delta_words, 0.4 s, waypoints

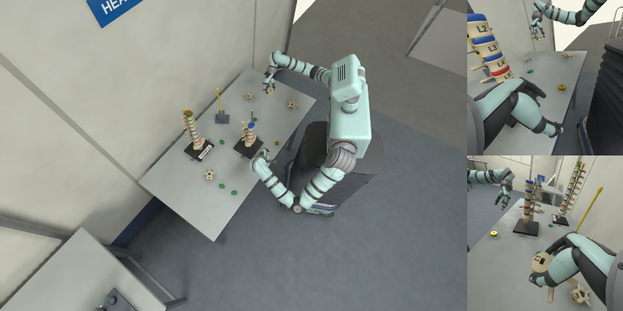R 193 1190 1089, 27 87 -41, -85 1 -53, 25, tips 13 13 104, 12 63 105, 6 38 53. L 167 1262 649, 55 82 14, 24 1 -97, 41, tips 13 -3 104, 13 -76 106, 5 -36 62. Base. Camera 2056, -3 89 46, 100 4 0

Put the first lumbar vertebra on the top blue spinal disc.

R left 32 up 82 near 67 tipaway 2 tipleft 1 close 15t501518497i503484497m500500500 L right 0 tipaway 0 close 1t501499500i500500500m500500500 B500500500
